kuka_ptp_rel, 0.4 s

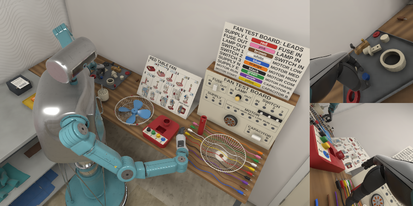R joints 42 14 -17 53 102 -66 -107, 594 -94 92, 40 59 -70, 2 76 65, 96, tips 15 -12 123, 21 106 124, 4 106 125. L joints 62 116 -125 110 -14 -27 138, 127 637 26, 0 0 -100, -57 -82 0, 21, tips 15 -21 125, 15 -72 125, 6 -44 74. Torso joints 350. Base. Camera 265 -932 1281, 13 69 -71, 99 -16 2

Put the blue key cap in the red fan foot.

L: PTP_REL {A1 0.95, A2 -0.57, A3 -1.22, A4 -0.70, A5 -0.76, A6 -0.08, A7 0.72}
L: GRIP(15.2)
L: SET_thumb({thumb_x 0.9, thumb_y -7.0, thumb_z 0.0})
L: SET_index({index_x 0.1, index_y 4.1, index_z 0.0})
